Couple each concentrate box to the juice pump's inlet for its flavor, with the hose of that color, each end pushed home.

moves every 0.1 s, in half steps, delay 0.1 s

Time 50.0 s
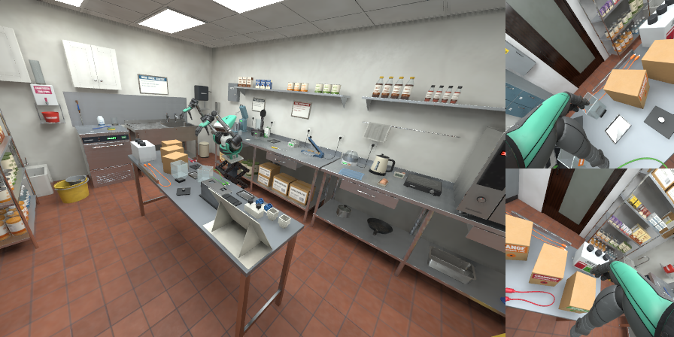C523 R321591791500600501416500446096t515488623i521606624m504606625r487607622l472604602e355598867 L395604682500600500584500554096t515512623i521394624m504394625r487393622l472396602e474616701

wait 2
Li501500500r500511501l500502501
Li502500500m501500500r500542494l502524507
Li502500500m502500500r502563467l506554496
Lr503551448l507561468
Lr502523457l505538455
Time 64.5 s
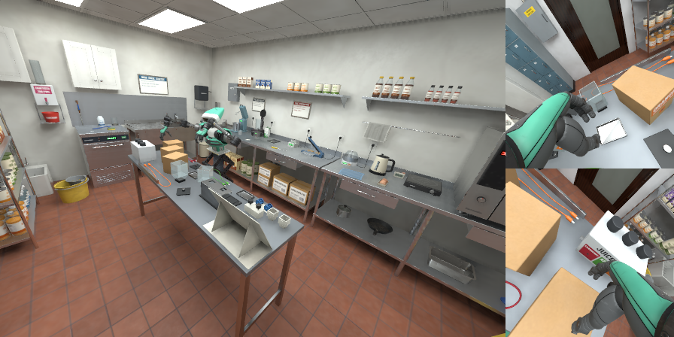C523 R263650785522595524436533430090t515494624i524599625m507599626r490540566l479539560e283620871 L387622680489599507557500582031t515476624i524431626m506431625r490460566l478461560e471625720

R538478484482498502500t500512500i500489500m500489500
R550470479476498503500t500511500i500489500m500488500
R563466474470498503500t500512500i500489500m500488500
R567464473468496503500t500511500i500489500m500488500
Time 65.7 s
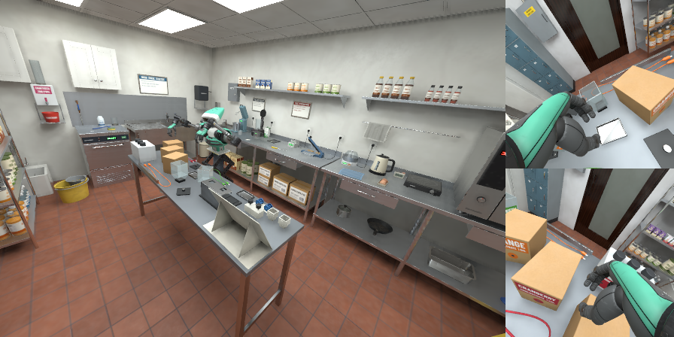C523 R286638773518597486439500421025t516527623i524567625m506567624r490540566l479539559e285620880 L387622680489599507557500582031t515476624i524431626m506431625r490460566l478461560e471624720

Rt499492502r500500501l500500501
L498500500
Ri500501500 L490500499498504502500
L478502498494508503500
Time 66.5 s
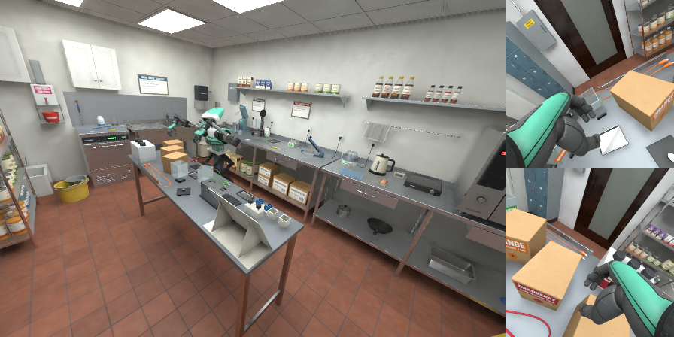C523 R286638773518597486438500421031t515524625i524570626m506570625r490540566l479539560e285620880 L381622679487599501563507578031t515476624i524430626m506431625r490460566l478461560e469625719

L425508506477526512500e489494493
L416508511472532513500e485498492
L408508518468536515500e479502490
L401508528466538517500e479500490
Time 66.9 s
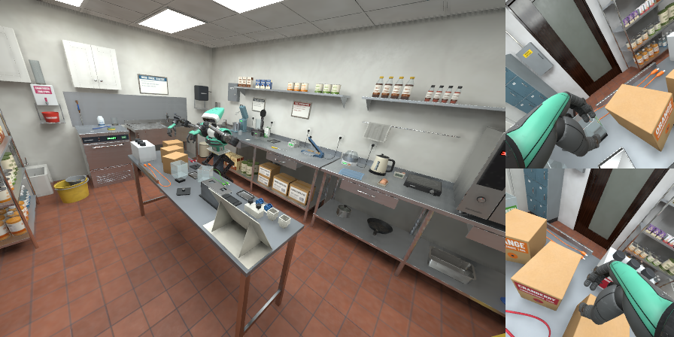C523 R286638773518597486438500421031t515524625i524570626m506570625r490540566l479539560e285620880 L365624679479597488575524562031t515476624i524430626m506431625r490460566l478461560e466625717

L395508539464542518500e475500489
L394510553462546520500e473500489
L394512567461550522500e475502489
L399510584459552526500e473496491
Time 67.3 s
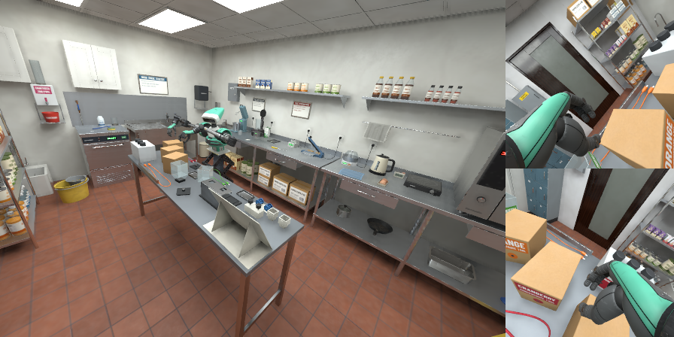C523 R286638773518597486438500421031t515524625i524570626m506570625r490540566l479539560e285620880 L343626686463589473584545530031t515476624i524430626m506431625r490460566l478461560e460625715

L405512601459556528500e473498491
L414508616458558532500e471498491
L427504625460558536500e469500491
L442486629459558542500e465496492
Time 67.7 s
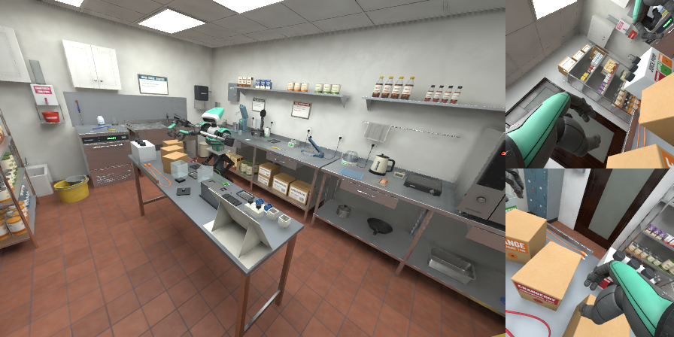C523 R286638773518597486439500421031t515524625i524570626m506570625r490540566l479539560e285620880 L323627705437571469577561483031t515476624i524430626m506431625r490460566l478461560e454624713

L456460628457558550500
L474432632456560558500e462488494
L493410648453564561500e454478495
L514412672448574555500e450464499
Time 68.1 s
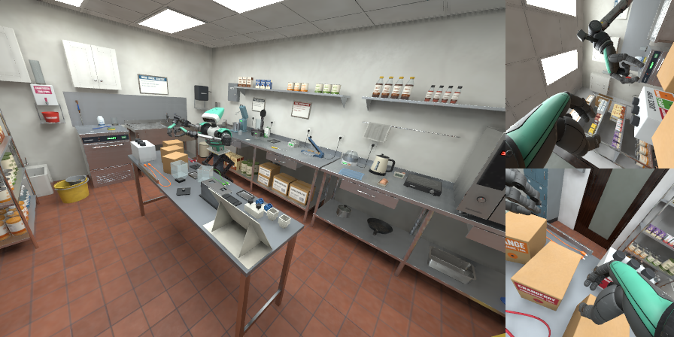C523 R286638773518597486439500421031t515524625i524570626m506570625r490540566l479539560e285620880 L312618731408537484539568438031t515476624i524430626m506431625r490460566l478461560e447623711

L535434685443582544500e444454500
L555474683439586528500e443448506
L569514664434584513500e442444512
L578550635430578501500e448442517
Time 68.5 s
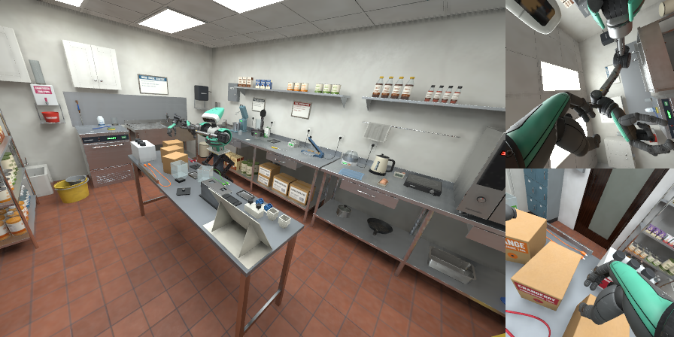C523 R286638773518597486439500421031t515524625i524570626m506570625r490540566l479539560e285620880 L317604769405509528477540411031t515476624i524430626m506431625r490460566l478461560e437614711

L578576597424570492500e452442521
L574588558419560484500e455442525
L568594521414550479500e459444528
L557590490414540477500e463446530
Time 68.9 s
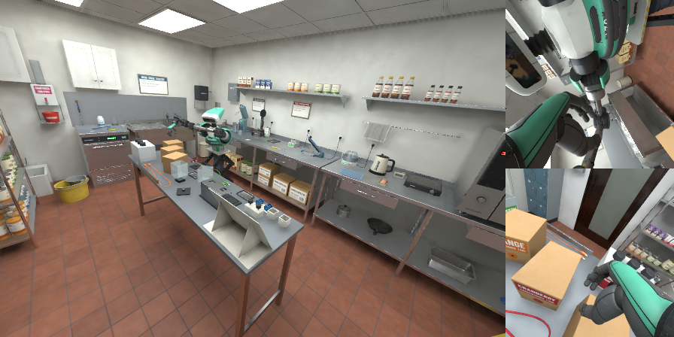C523 R286638773518597486439500421031t515524625i524570626m506570625r490540566l479539560e285620880 L333619792429536560435498424031t515476624i524430626m506431625r490460566l478461560e427603715

L546578463414530477500e466448533
L536562443416520477500e470452533
L525544430419512482500e474456534
L518526427425506484500e479458532
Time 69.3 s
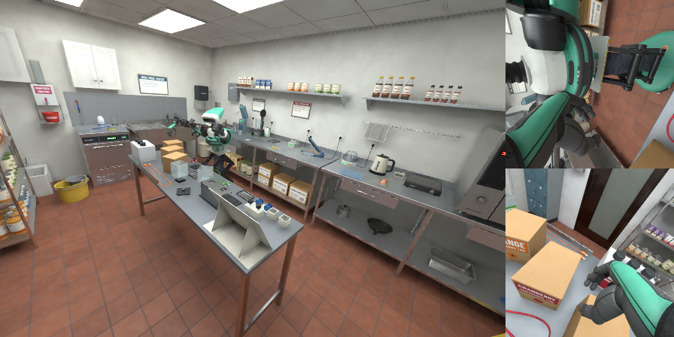C523 R286638773518597486439500421031t515524625i524570626m506570625r490540566l479539560e285620880 L344637785450577540418472450031t515476624i524430626m506431625r490460566l478461560e421593721

L513512429433502487500e481464530
L509500435439498490500e485468529
L506494444448496493500e487474525
L503488454456496495500e490480521
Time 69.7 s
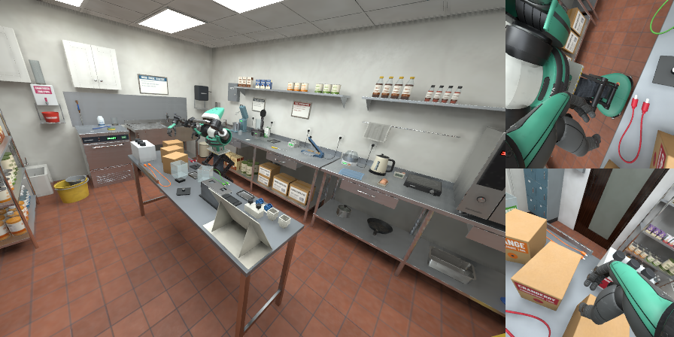C523 R286638773518597486439500421031t515524625i524570626m506570625r490540566l479539560e285620880 L348642770459591501413461469031t515476624i524430626m506431625r490460566l478461560e417586727

L502486464466496498500e492484515
L501490476478498500500
L499492488488498501500
L500498496
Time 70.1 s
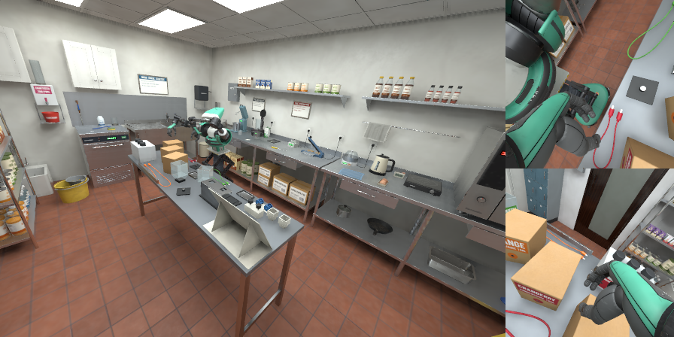C523 R286638773518597486439500421031t515524625i524570626m506570625r490540566l479539560e285620880 L348639761461589478413456477031t515476624i524430626m506431625r490460566l478461560e415583730

hold
hold
L500516500498496496500
L498538502499488492500
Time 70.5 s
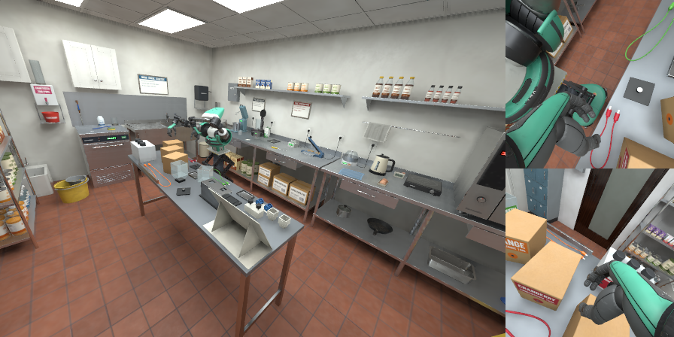C523 R286638773518597486439500421031t515524625i524570626m506570625r490540566l479539560e285620880 L348639760461589476413456477031t515476624i524430626m506431625r490460566l478461560e415583730

L496566502497480488500
L494586501495472485500
L492600501496468481500
L492604503498466480500
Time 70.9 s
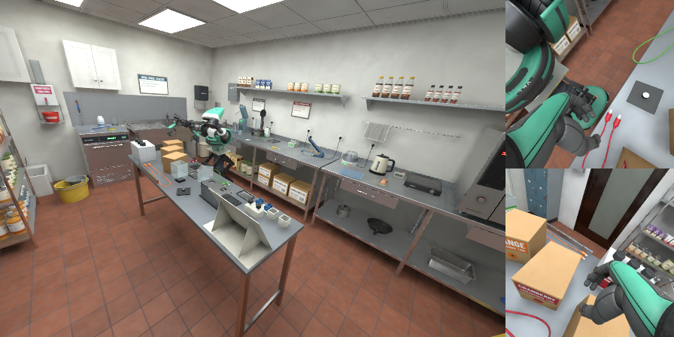C523 R286638773518597486438500421031t515524625i524570626m506570625r490540566l479539560e285620880 L348651760472591469414462467031t515476624i524430626m506431625r490460566l478461560e408585730

L494606501500468480500e439542506
L494606501500468482500
L494600501500468482500e450564495
L496592502502470484500e457578487
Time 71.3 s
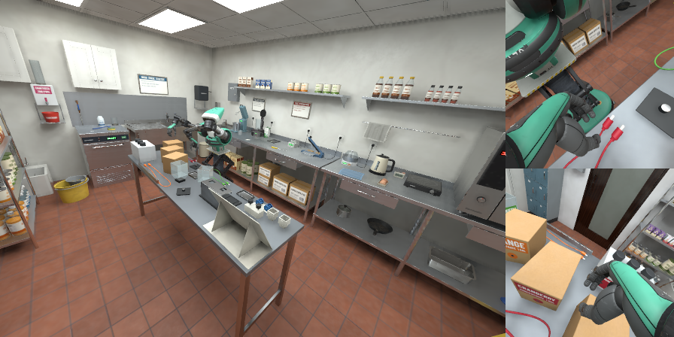C523 R286638773518597486438500421031t515524625i524570626m506570625r490540566l479539560e285620880 L347673760494593464419474447031t515476624i524430626m506431625r490460566l478461560e396594731

R500500500 L498572500503478488500e469564491
L498546498503486492500e485546490
L500522500500494496500e492526495
Le496516496
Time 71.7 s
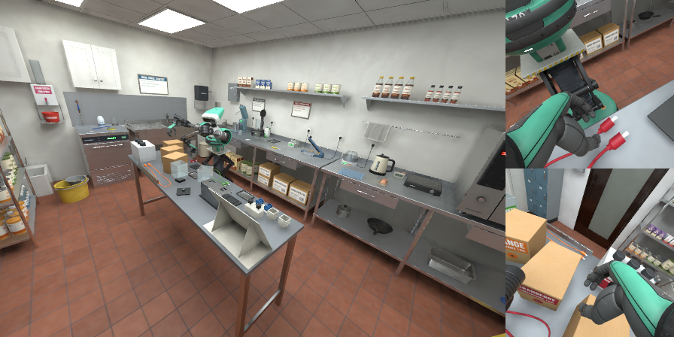C523 R286638773518597486439500421031t515524625i524570626m506570625r490540566l479539560e285620880 L347689760509594466427483434031t515476624i524430626m506431625r490460566l478461560e389607730

hold
hold
L511508489
L520518480498500500500e516516482
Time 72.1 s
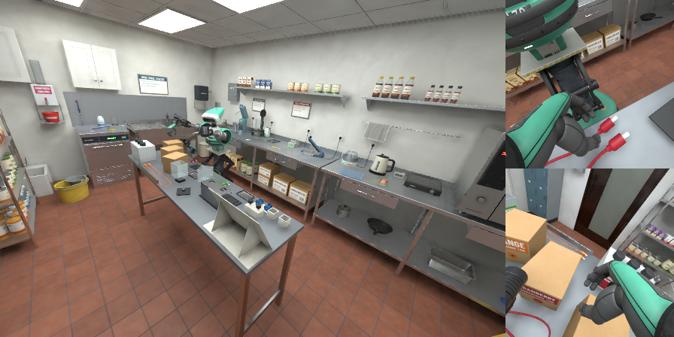C523 R286638773518597486439500421031t515524625i524570626m506570625r490540566l479539560e285620880 L347690760510593466428483433031t515476624i524430626m506431625r490460566l478461560e389609729

L525526476e516526478
L520528482e514524481
L513528489e507520489
L506526497e496518498
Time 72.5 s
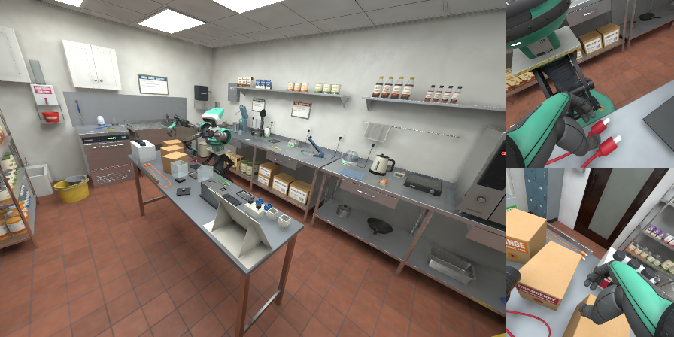C523 R286638773518597486438500421031t515524625i524570626m506570625r490540566l479539560e285620880 L351695756510593465428483433031t515476624i524430626m506431625r490460566l478461560e392613725

L502524500e494512501
L502520500500500498500
L502512500
hold
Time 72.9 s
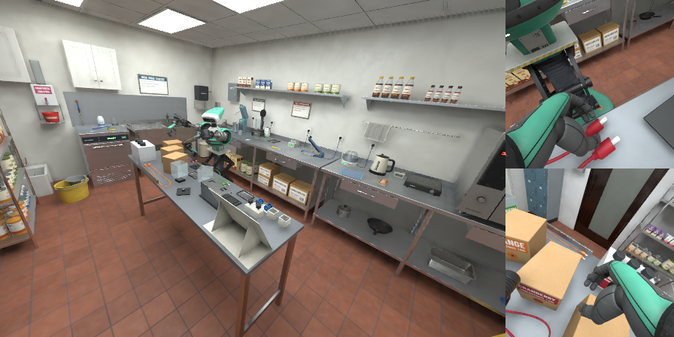C523 R286638773518597486439500421031t515524625i524570626m506570625r490540566l479539560e285620880 L352700756511593465428483433031t515476624i524430626m506431625r490460566l478461560e391616725

hold
Lt500495500i500505500m500505500
hold
Li500506500m500505500
L500500500t500496500i500506500m500505500
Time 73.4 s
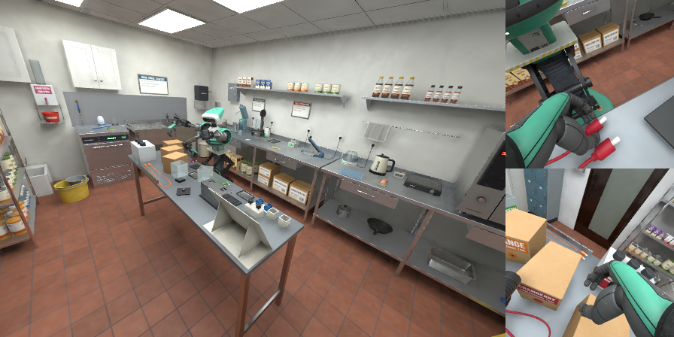C523 R286638773518597486439500421031t515524625i524570626m506570625r490540566l479539560e285620880 L352700756511593465427483433024t515473624i524434626m506435625r490460566l478461560e391616725

Lt500501500i500506500m500505500
Li500500499m500505500
Lm500505500
Lt500497500i500502500m501500500
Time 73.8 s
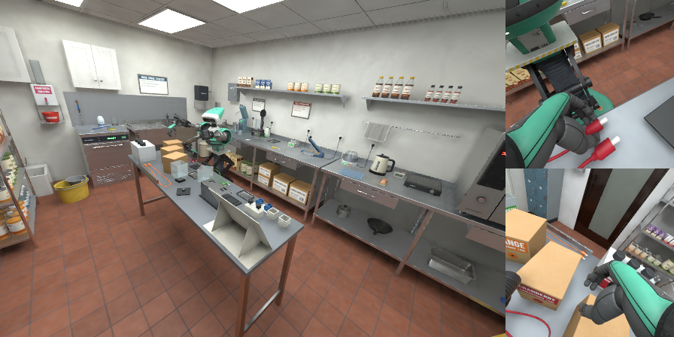C523 R286638773518597486439500421031t515524625i524570626m506570625r490540566l479539560e285620880 L352700756511593465427483433020t515474625i524438626m506440626r490460566l478461560e391616725

Lt501486497i499508499m500504498r500500498l501500499
Lt502476493i498513497m500509495r500500497l501500497
Lt503470489i497515494m499513493
Lt503472489m499513493r500500497l501500497
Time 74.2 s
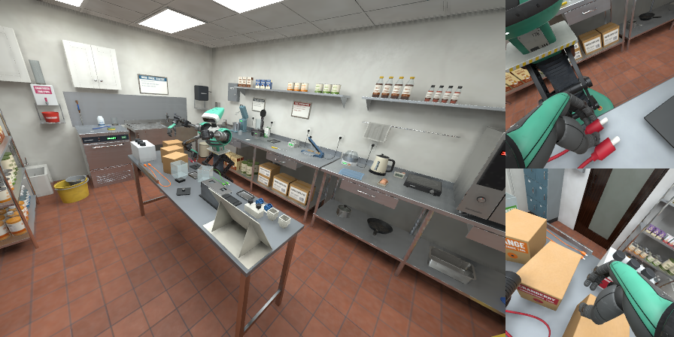C523 R286638773518597486439500421031t515524625i524570626m506570625r490540566l479539560e285620880 L352700756511593465427483433017t515472624i524439626m506441625r490460565l479460558e391616725

Lt503471489i498516494m499514493r500500497
Lr500500497l500500498
Lr500500497l500500498
hold
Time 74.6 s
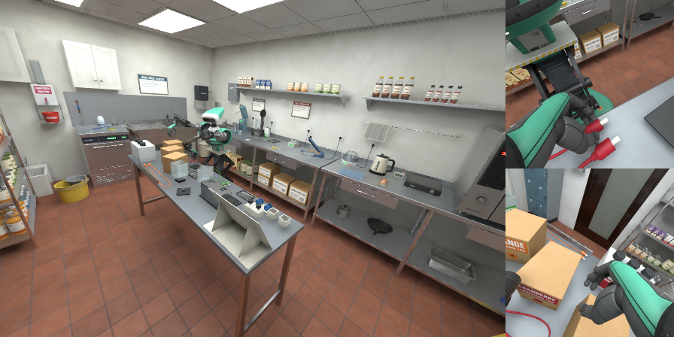C523 R286638773518597486439500421031t515524625i524570626m506570625r490540566l479539560e285620880 L352700756511593465427483433015t515471624i525441625m507441625r490460561l479460555e391616725

L500500500i496514495r500499497l500499498
hold
hold
Lt503478492i498511496m498511495l500500499
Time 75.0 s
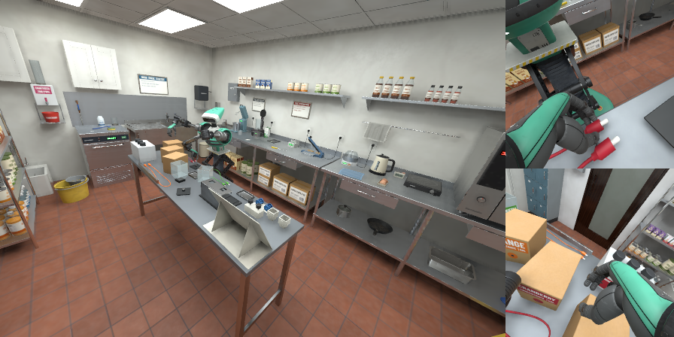C523 R286638773518597486439500421031t515524625i524570626m506570625r490540566l479539560e285620880 L352700756511593465427483433015t514471624i524441626m507441625r490460558l478459553e391616725

Lt501492498i500504499m499504499
Lt500501500i501500500m501500500r500500501l500500501
Lt500501500i500499500m501499500l500500501
Lt500501500i500498500m501498500
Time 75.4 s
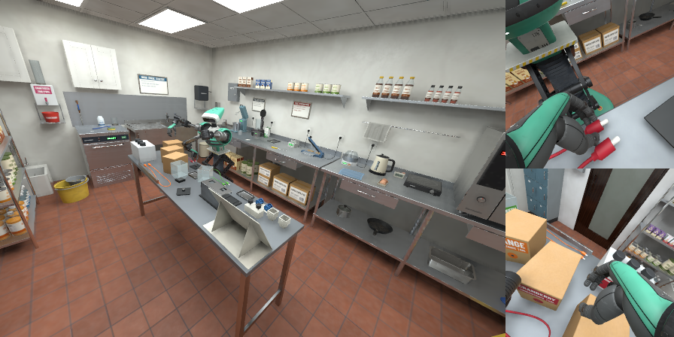C523 R286638773518597486439500421031t515524625i524570626m506570625r490540566l479539560e285620880 L352700756511593465427483433018t514473625i524440626m507441625r490459558l478459552e391616725

Lt500501500i500497500m500497500
Lt500504500i500493500m500493500r500500501l501501501
Lt501503500m499494500r500501503l500500502
Lt501500500r500502503l500500502
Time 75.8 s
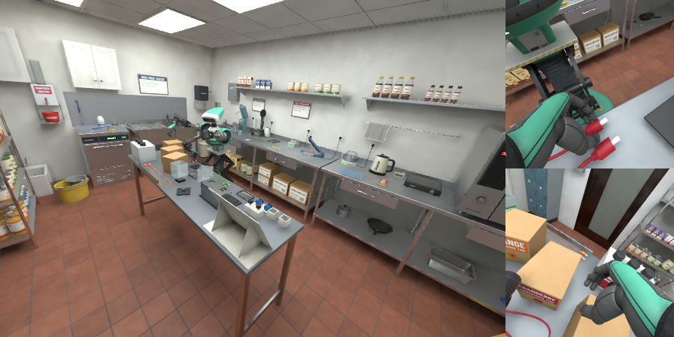C523 R286638773518597486439500421031t515524625i524570626m506570625r490540566l479539560e285620880 L352700756511593465427483433024t514475625i525436626m508437625r490460559l478460553e391616725

Lt501497500i499499500r500500502l500500502
Lm499499500r500500502
L502500502r500500502l500500502
Lr500500502
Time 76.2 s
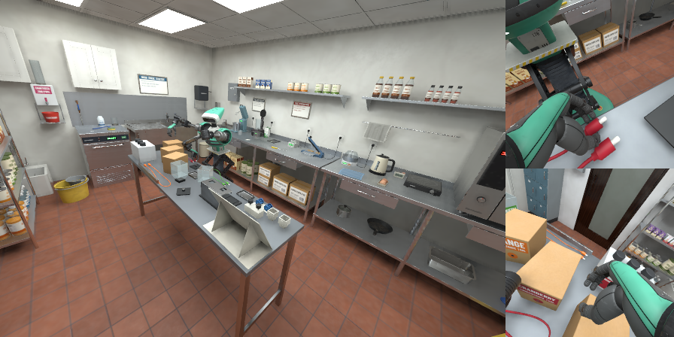C523 R286638773518597486439500421031t515524625i524570626m506570625r490540566l479539560e285620880 L352700756511593465427483433027t515475625i524432626m507433625r490460562l478460556e391616725

L504502502r500500502l500500502
L504504502r500499503l501501503
L502504502
L500504502
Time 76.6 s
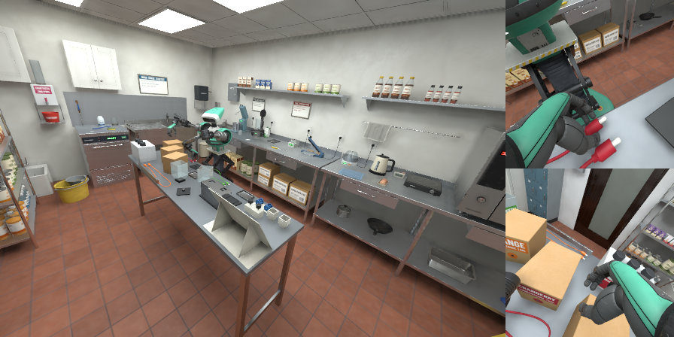C523 R286638773518597486439500421031t515524625i524570626m506570625r490540566l479539560e285620880 L352701756511593465427483433026t515474625i523432626m506434624r490461565l478460558e391616725

L500504500t500496500i500504500m500500502
Lt500494500i500507500m500502502
Lt500494500m500502502
Lt500500499i500502500m500503501
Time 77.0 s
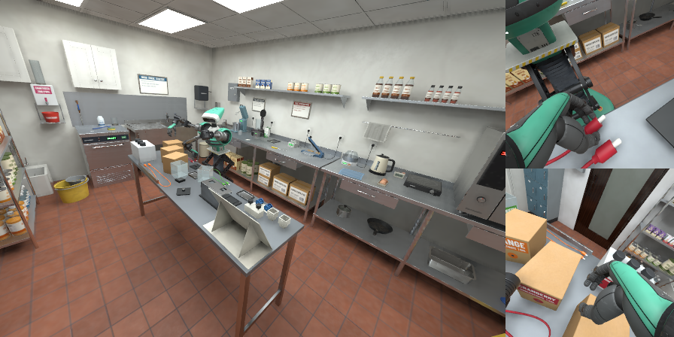C523 R286638773518597486439500421031t515524625i524570626m506570625r490540566l479539560e285620880 L353701756511593465427484433021t515472625i524435626m506436624r490460566l479461560e391616725

Lt500500499i500501499m500504500
Lt501492498i499506498m500501500r500500499
Lt502480495i499511497m500504498r500500497l500500498
Lt503470490i498515495m499508496
